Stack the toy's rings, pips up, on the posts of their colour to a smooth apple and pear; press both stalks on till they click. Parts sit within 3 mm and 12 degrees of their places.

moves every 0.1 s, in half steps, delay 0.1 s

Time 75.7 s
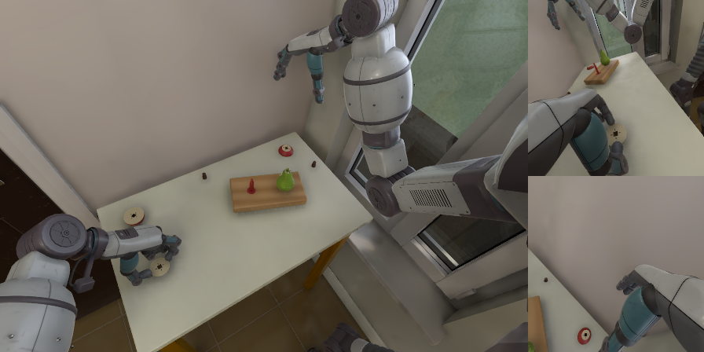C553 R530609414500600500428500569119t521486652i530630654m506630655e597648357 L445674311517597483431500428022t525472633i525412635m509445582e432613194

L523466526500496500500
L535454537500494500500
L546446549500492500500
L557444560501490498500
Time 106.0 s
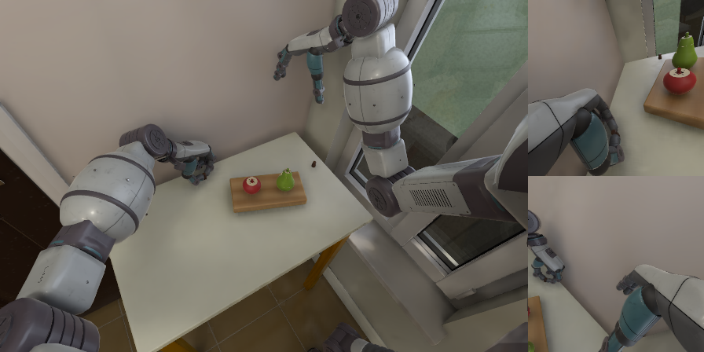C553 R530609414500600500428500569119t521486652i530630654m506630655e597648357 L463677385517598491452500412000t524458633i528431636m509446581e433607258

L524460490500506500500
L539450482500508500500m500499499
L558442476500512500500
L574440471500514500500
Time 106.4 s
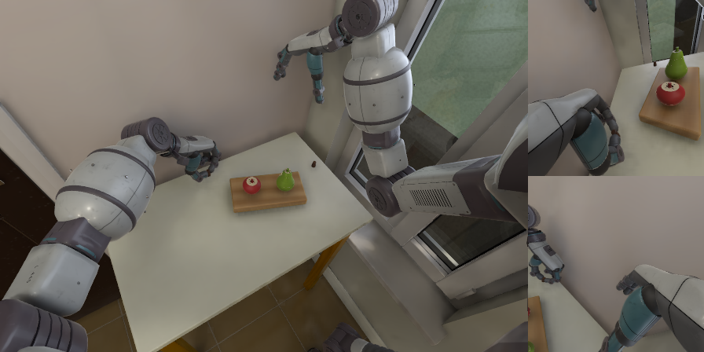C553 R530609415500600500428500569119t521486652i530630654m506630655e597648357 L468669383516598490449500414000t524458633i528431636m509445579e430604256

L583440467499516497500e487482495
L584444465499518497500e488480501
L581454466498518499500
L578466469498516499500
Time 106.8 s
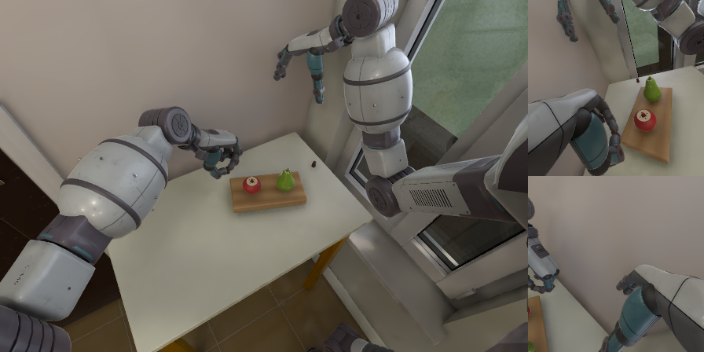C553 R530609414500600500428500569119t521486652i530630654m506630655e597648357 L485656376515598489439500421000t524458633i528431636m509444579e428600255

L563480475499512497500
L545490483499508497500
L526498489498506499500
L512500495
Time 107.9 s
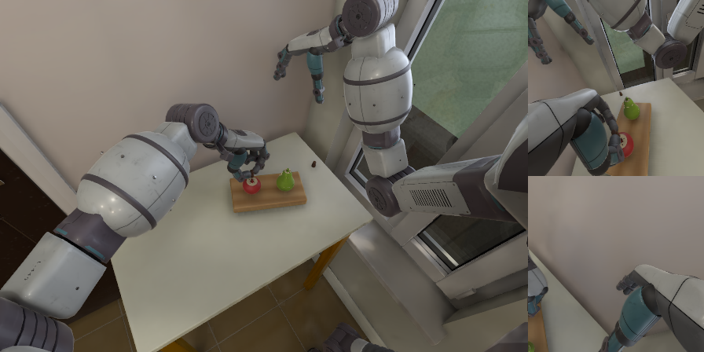C553 R530609414500600500428500569119t521486652i530630654m506630655e597648357 L500651369514598487431500428000t524458633i528431636m509444579e428600256

L503510504
L502514501
L500518500
L500518500
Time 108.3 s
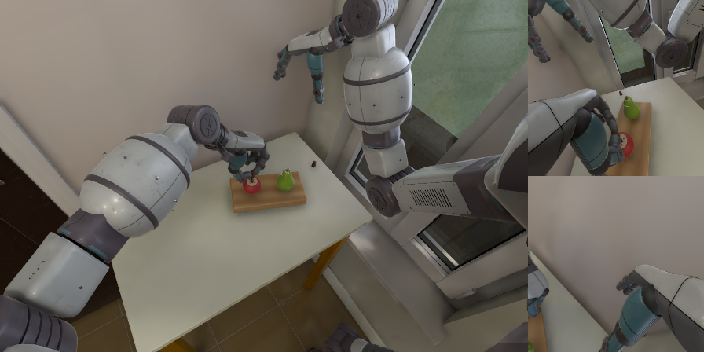C553 R530609415500600500428500569119t521486652i530630654m506630655e597648357 L501653370514598487431500428000t524458633i528431636m509444579e429601256

L500516500
L500512500
L500512500e498498499
L500510500
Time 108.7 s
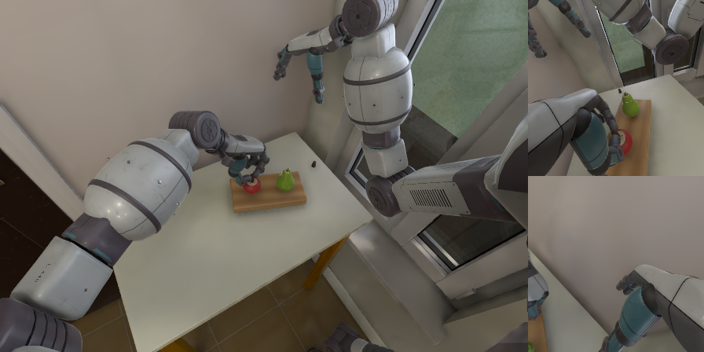C553 R530609414500600500428500569119t521486652i530630654m506630655e597648357 L501657370514598487431500428000t524458633i528431636m509444579e430603256

L500510500
L500514500
L500516500
L500516500
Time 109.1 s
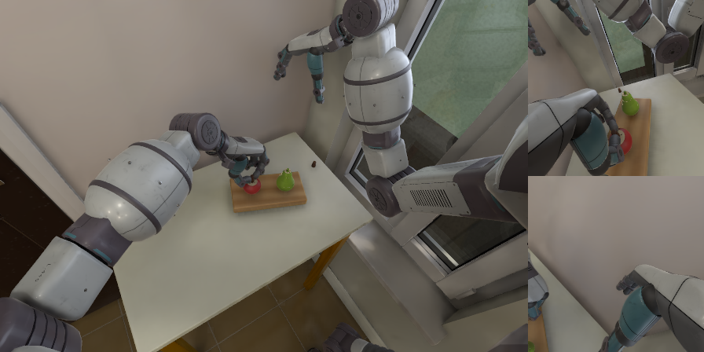C553 R530609414500600500428500569119t521486652i530630654m506630655e597648357 L501658370514598487431500428000t524458633i528431636m509444579e430602256

L500516500
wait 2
L500510500
L500504500
L500500500
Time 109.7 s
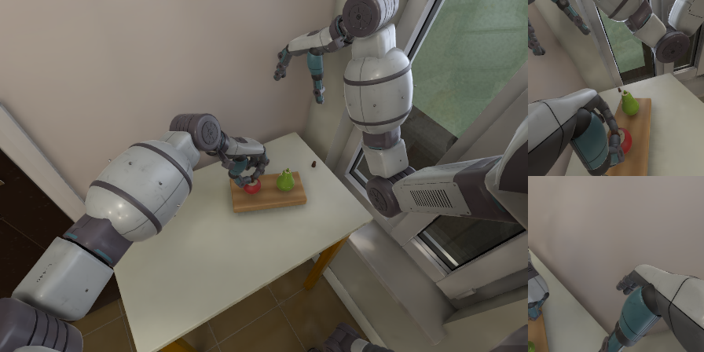C553 R530609414500600500428500569119t521486652i530630654m506630655e597648357 L501658370514598487431500428001t524459633i528431635m509444579e430603256

L500496500
L500494500
hold
hold
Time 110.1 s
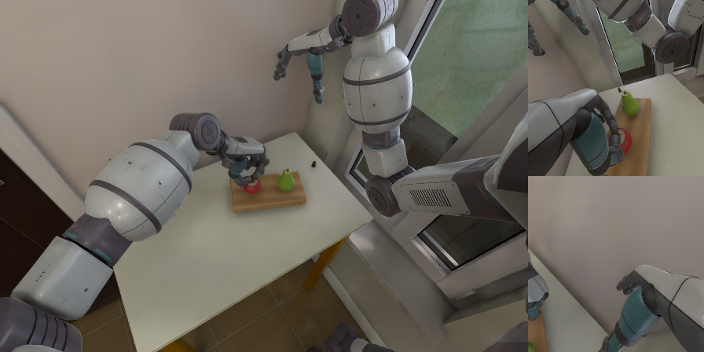C553 R530609415500600500428500569119t521486652i530630654m506630655e597648357 L501658370514598487431500428000t524458633i528431636m509444579e430602256

hold
L500498500t502493498i501507496
L500500500t500498499i500502498
Lt500501500i500499500
hold
Lt500501499i500499500
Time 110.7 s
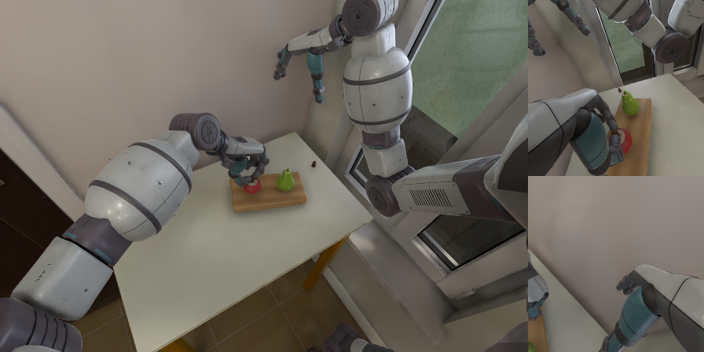C553 R530609415500600500428500569119t521486652i530630654m506630655e597648357 L500658370514598487431500428000t524458634i528431636m509444579e430602256

Lt500501500i500498500
Lt501503500i500497500
Lt500507500i499492500m500501504
Lt500505499m500500507
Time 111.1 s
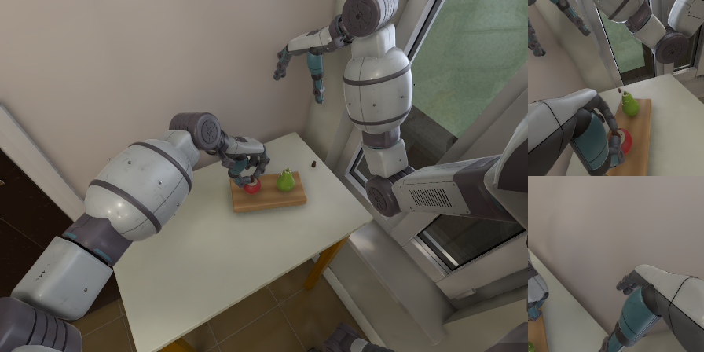C553 R530609414500600500428500569119t521486652i530630654m506630655e597648357 L501658370514598487431500428005t524461634i528428636m509444579e430602256

Lt500502499i499495499m500500507
Lt500498500i499498499m500500508
L500494500t500497500m500500507
L500486500t500501500i499497500m500501506
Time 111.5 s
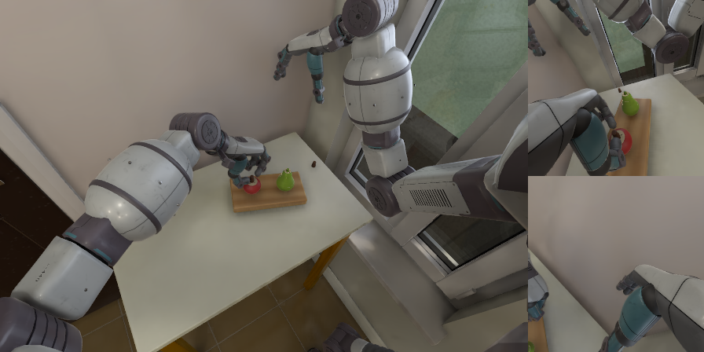C553 R530609414500600500428500569119t521486652i530630654m506630655e597648357 L501658370514598487431500428010t524464633i527421635m509445588e430602256

L504472502t500505500i499494500
L511462506500498500500t500510502i499491500
L529464518500494500500t500510502i499490500
L549476531500492500500t500507501i499493500
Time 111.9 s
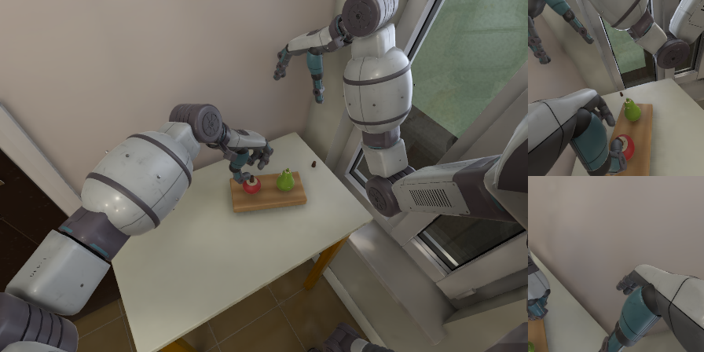C553 R530609414500600500428500569119t521486652i530630654m506630655e597648357 L502651371514598487432500427020t524470634i525414635m509446593e429600257

L570488544500488500500t500503499e524498553
L584496551500486500500e532502563
L593500556500484500500e543508568
L594502557500484500500e549514569
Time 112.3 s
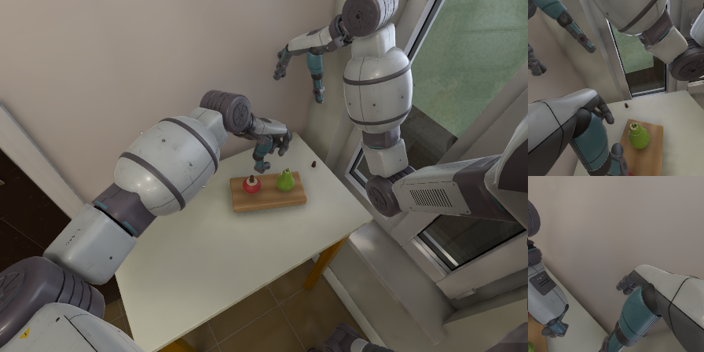C553 R530609415500600500428500569119t521486652i530630654m506630655e597648357 L518649381515598488439500421027t524475634i525409635m509446593e434600268

L594504557502484501500e554514569
L594510557502484501500e558518565
L590526557502484501500e564524559
L584546551503484499500e569532550
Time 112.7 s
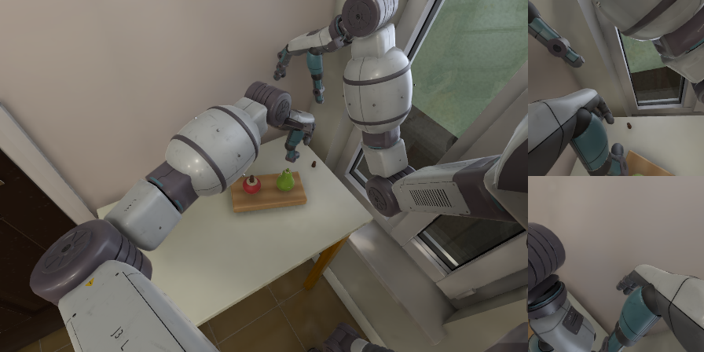C553 R530609414500600500428500569119t521486652i530630654m506630655e597648357 L538650393516598489449499414027t524475633i525409635m509446593e446603284

L567566540503486499500
L548574530502490501500
L526572516
L511560506
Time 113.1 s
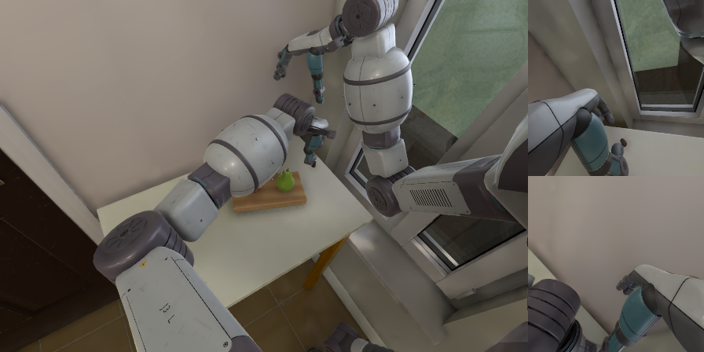C553 R530609415500600500428500569119t521486652i530630654m506630655e597648357 L552664401517598490456499410027t524475633i525409635m509446593e460610292

L500540500
L500520500
hold
hold
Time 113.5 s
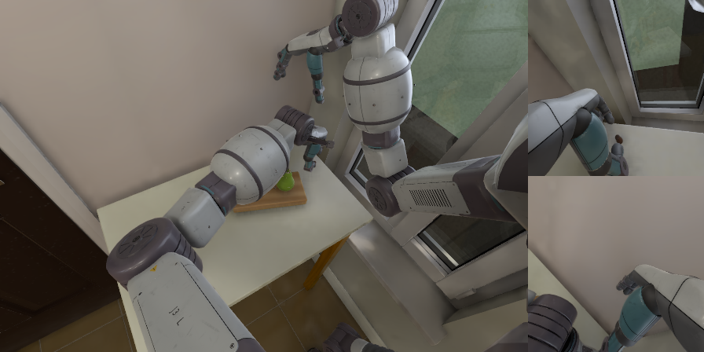C553 R530609414500600500428500569119t521486652i530630654m506630655e597648357 L552671402517598491456500410027t524475633i525409635m509446593e463614291

hold
L498502499t500496500i500504500
L500504500t500493500i501507500
L500510500t500490500i501510500
L502514501t500498500i500501500
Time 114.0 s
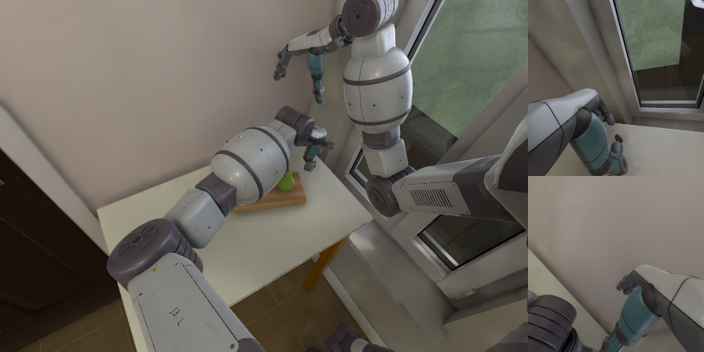C553 R530609414500600500428500569119t521486652i530630654m506630655e597648357 L552672402517598491456500410020t524470634i525414635m509446593e463615291

L500518500t500500499i500501499m500500499
L500520500t500503500i500502500m500499500
L500520500t500499500i500505500
L500516500t500496500i500504500m500500501e500502500
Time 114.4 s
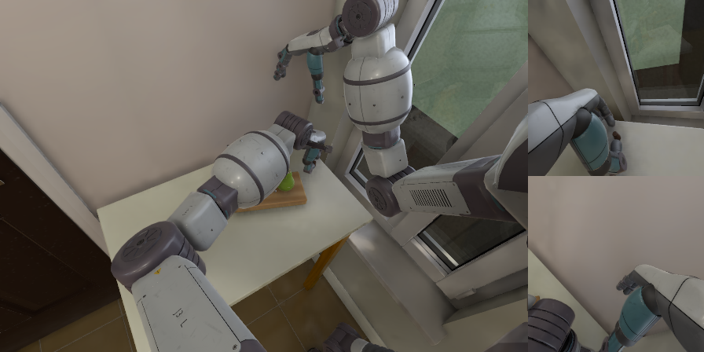C553 R530609414500600500428500569119t521486652i530630654m506630655e597648357 L552676402517598491456500410017t524469633i526417635m509446592e464616291

L500508500i500503500e498498499
L500504500t500496500
Lt500497500i500501500
Lt500500499i500502499m500500499
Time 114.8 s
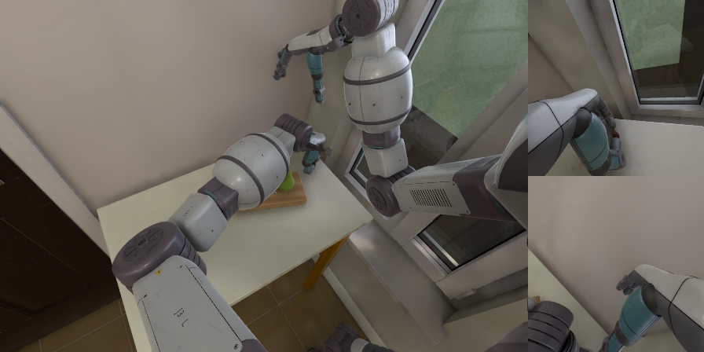C553 R530609415500600500428500569119t521486652i530630654m506630655e597648357 L552678402517598491456500410011t524464633i526421635m509446593e464616291

Lt500501500i500501500m499500500
Lt500498500i501504500
Lt500496501i500504501
Li500505500
Lt500496500i500505500m501500500
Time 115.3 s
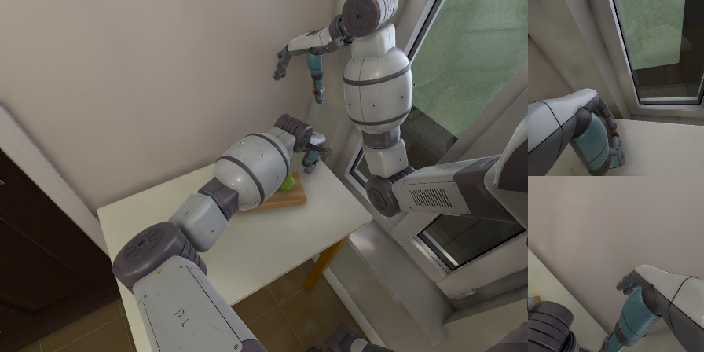C553 R530609414500600500428500569119t521486652i530630654m506630655e597648357 L552678402517598491456500410006t524462634i527425636m508446593e465616291

Lt500496500i501505500
Li501505500
Lt500496500i501505500
Lt500500499i500501499
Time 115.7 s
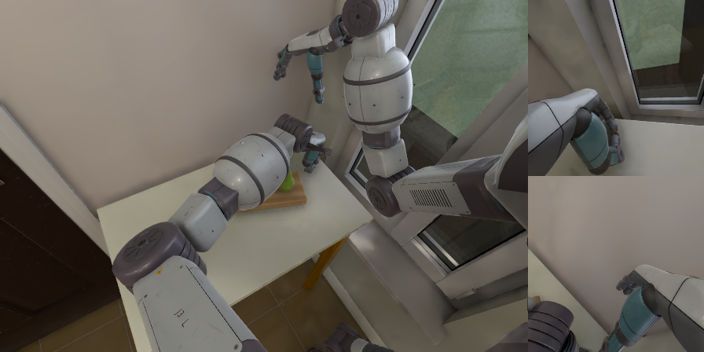C553 R530609414500600500428500569119t521486652i530630654m506630655e597648357 L552678402517598491456500410000t524458634i527430636m509446593e465616291

Lt500498498i500502498m500500498
Lt501495497i501504497m500501496
hold
Lt501494498i501506497m500500496
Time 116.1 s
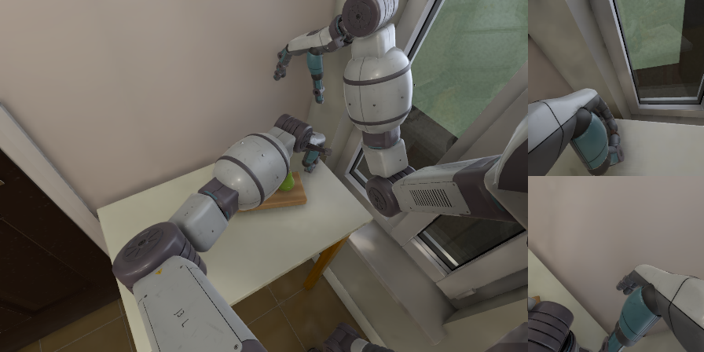C553 R530609414500600500428500569119t521486652i530630654m506630655e597648357 L552678402517598491456500410000t524458633i527430635m509446590e465616291

Lm500500496
Lm500500496
Lm500500496
hold
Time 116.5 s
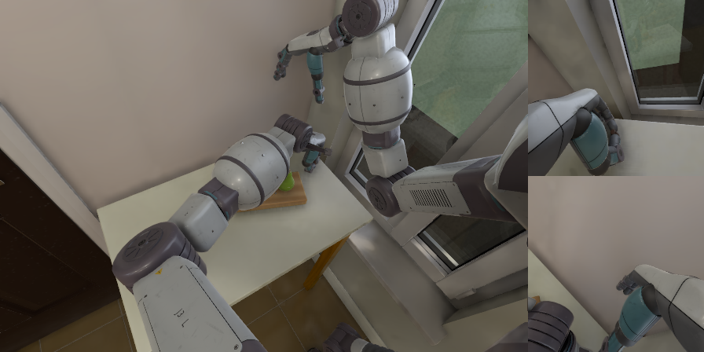C553 R530609414500600500428500569119t521486652i530630654m506630655e597648357 L552678402517598491456500410000t524458633i527430636m509446586e465616291

Lt501493497i501507497m500500496
L500498500t501492497i502508496m500500496
L500494500i502509496m500499497
L499486502t501491496m500499498
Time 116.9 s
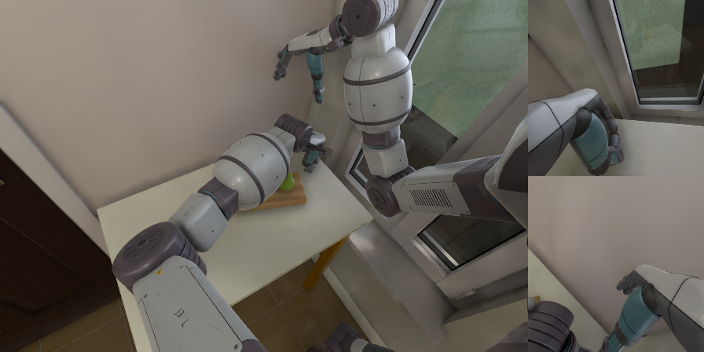C553 R530609414500600500428500569119t521486652i530630654m506630655e597648357 L552678402517598491456500410000t524458633i527430636m509446581e465616291

L498474499m500498499
L494460494500502500500
L487450486500508500500
L476444473500514500500
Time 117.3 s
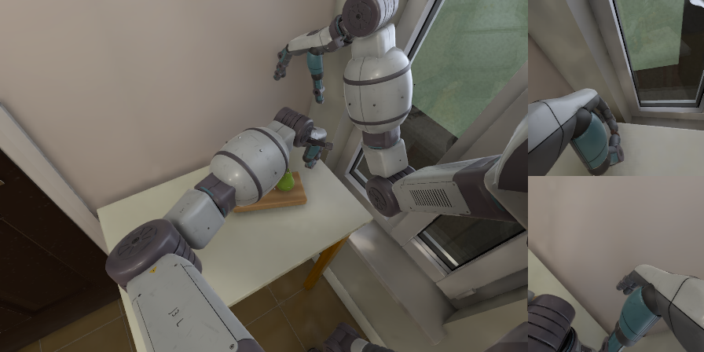C553 R530609415500600500428500569119t521486652i530630654m506630655e597648357 L551671401517598491455500411000t524458633i528430636m509444579e463615291

L465440463500520500500e447460485
L455436453498526499500
L445436446498530499500
L442440442498532499500
